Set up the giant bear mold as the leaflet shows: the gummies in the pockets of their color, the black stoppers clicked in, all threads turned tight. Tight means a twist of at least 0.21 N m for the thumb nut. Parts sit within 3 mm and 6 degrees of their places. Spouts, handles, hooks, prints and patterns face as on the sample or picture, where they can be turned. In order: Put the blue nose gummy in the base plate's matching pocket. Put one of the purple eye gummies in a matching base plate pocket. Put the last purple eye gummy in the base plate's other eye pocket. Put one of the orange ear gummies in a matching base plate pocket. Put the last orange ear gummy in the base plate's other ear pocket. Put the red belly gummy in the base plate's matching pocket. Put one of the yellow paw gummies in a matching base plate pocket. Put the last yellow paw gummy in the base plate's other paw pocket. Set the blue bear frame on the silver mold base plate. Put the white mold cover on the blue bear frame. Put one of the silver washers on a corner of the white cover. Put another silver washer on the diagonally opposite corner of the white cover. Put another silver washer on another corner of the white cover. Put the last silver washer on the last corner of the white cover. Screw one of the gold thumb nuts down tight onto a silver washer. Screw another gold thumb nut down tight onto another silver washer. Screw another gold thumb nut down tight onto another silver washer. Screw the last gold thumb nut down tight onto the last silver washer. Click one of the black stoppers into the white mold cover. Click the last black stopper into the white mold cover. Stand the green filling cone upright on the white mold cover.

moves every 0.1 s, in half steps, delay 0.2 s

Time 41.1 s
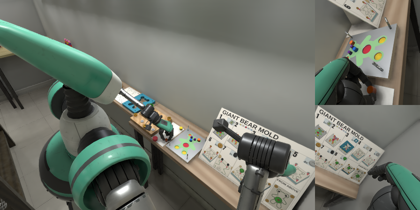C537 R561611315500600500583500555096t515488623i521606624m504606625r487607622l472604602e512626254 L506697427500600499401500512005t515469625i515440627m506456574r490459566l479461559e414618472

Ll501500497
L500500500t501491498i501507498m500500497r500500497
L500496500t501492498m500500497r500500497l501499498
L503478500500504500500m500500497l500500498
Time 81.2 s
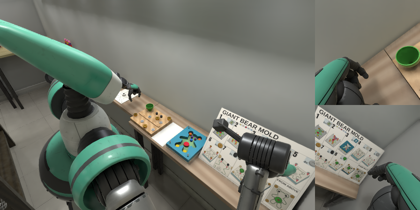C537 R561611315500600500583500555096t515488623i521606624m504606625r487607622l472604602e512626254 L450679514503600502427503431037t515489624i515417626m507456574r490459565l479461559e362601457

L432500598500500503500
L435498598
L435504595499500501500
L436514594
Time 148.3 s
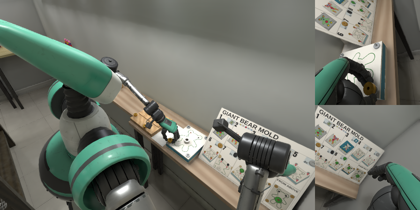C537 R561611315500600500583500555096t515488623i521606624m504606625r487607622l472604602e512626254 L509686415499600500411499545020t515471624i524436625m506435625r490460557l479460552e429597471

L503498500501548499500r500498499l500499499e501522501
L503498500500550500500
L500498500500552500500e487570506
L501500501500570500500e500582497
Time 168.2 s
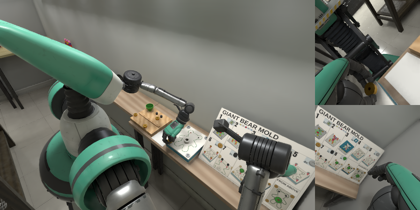C537 R561611315500600500583500555096t515488623i521606624m504606625r487607622l472604602e512626254 L510687415500600499588500547019t515471624i524435625m506437624r490457556l478458551e461613451

L498498504501496499500t500499500i500501500m500501500
L498498504501458499500t500501500i500499500m500499500
L498500504501414499500t500501500i500498500m500498500e448500547
L498500504500388500500t501502500i500497500m500497500
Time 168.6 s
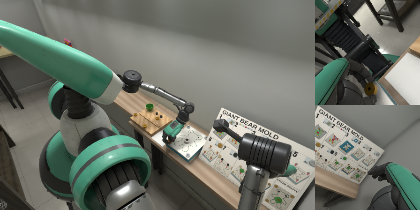C537 R561611315500600500583500555096t515488623i521606624m504606625r487607622l472604602e512626254 L510686415500600500584500555021t514472624i524435625m506437625r490457556l478458551e459613452

L498500504500382500500t501502500i500497500m500497500e416496562
L499500501500382500500
L499498501500382500500e408484553
L499498501499382499500
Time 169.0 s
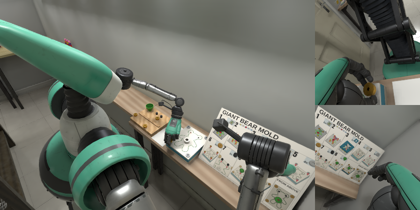C537 R561611315500600500583500555096t515488623i521606624m504606625r487607622l472604602e512626254 L510687415500600500521500598027t515475624i524432625m506433625r490457556l478458551e444613464

L500498500500386497500m500499500r500501502l500501501e421466535
L500496500500406497500e448456522
L500496500499426499500
L500498500499438499500r500500502l500500502e488456505
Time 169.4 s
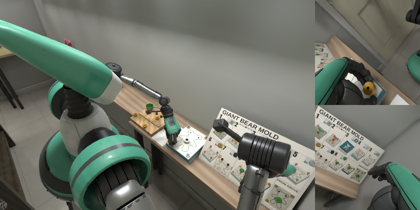C537 R561611315500600500583500555096t515488623i521606624m504606625r487607622l472604602e512626254 L510687415499600501449499586028t515475624i524431625m506432625r490458557l478459552e430606471

L500498497499442499500e500452500
L499498499499444499500r500500502l501502503
L497498497499444499500m500499500r500503504l501502503
L499500499500444500500r500502504l501501503
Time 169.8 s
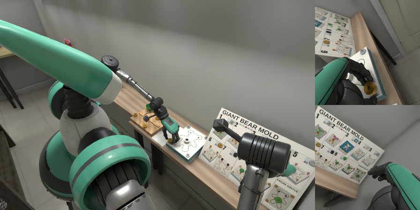C537 R561611315500600500583500555096t515488623i521606624m504606625r487607622l472604602e512626254 L510686415499600500418499558028t515475624i524431625m506432625r490458559l478459554e429598471

L500500500500442500500r500502504l500501503
L501500501500426500500r500500502l500500502e494548500
L501500501501404499500r500500502l500500502
L503498500501388499500e542556481
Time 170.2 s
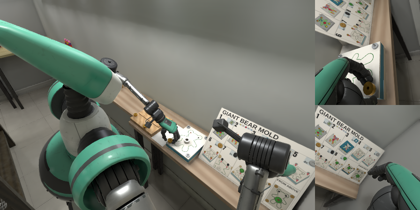C537 R561611315500600500583500555096t515488623i521606624m504606625r487607622l472604602e512626254 L509687415499600499402499519029t515475624i524431625m506431625r490461564l479461558e426606472

L504498499501382499500
L503498497501382499500r500499501e585546460
L501500499500384500500
L501500499501384501500
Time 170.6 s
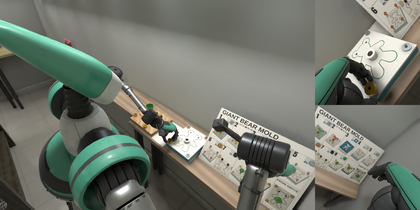C537 R561611315500600500583500555096t515488623i521606624m504606625r487607622l472604602e512626254 L510686415500600498418499443029t515475624i524431625m506431625r490460565l479461559e437616467

L499500499501384501500e577546436
L497500497501410501500e561524448
L499500499501448501500e537504470
L500500500500478503500
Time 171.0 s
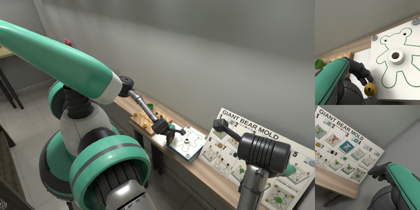C537 R561611315500600500583500555096t515488623i521606624m504606625r487607622l472604602e512626254 L510686415501600499483499402029t515475624i524431625m506431625r490460566l479461559e451625456

hold
hold
Lt500499500i500501500
Lt500495500i500505500m501506500
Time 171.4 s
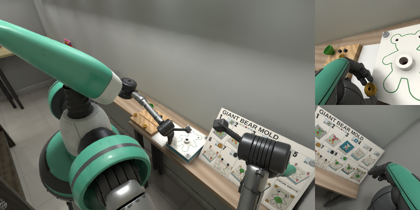C537 R561611315500600500583500555096t515488623i521606624m504606625r487607622l472604602e512626254 L510686415500600499488499401029t515475624i524431625m506431625r490460566l479461559e453625454

Lm501510500
Lt500495500i500505500
Lt500499500i499501500m499500500
Lt501491498i499504499m499502498r500500499
Lt502483495i499507498m499505497r500500497l501500497
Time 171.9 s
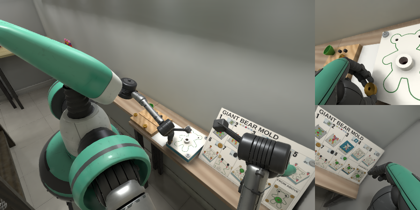C537 R561611315500600500583500555096t515488623i521606624m504606625r487607622l472604602e512626254 L510686415500600499488499401022t515473625i524435626m506436626r490460566l479461559e453625454

Lt502479493i499510497m500509496
Lr500500497
L500502500500508500500i498511497m500509497r500500497l501500498
L500508500500524500500l500500498e494486511
L501508501500552500500r500500497l500500498e479472527
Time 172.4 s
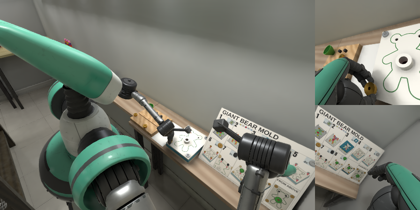C537 R561611315500600500583500555096t515488623i521606624m504606625r487607622l472604602e512626254 L510687415500600499488499401019t515470624i524436626m506437625r490460562l479461556e453625454

L500508500500582500500l500500498e459460544
L500506500500602500500r500499497l500499498e440454553
L500506500499608501500
L499506499499580501500
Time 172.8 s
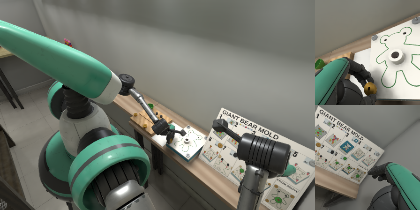C537 R560611315500600500583500555096t515488623i521606624m504606625r487607622l472604602e512626254 L510687415500600500441500419018t515471624i524436625m506438624r490460559l479461553e446617462

L499506499500540500500t500480494m500507498r500499498l500499498
hold
hold
Lt497480494r499499499l500499500
